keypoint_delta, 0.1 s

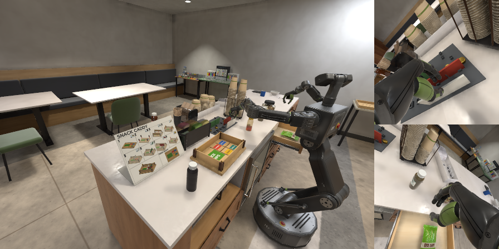R 1034 434 1534, 0 100 1, -53 0 85, 21, tips 15 29 124, 24 65 125, 7 65 125, -10 41 66, -21 40 59. L 492 587 1472, -8 99 6, 75 10 -65, 21, tips 15 -29 125, 24 -65 125, 7 -65 126, -10 -40 66, -21 -39 59. Base. Camera 888, 2 43 90, 100 -4 0

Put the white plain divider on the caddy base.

R500500500502500496498500504t500500500i500500500r500500500l500500500 L500515499504500496497499502t500500500i500500500m500500500r500500500l500500500 B500500500
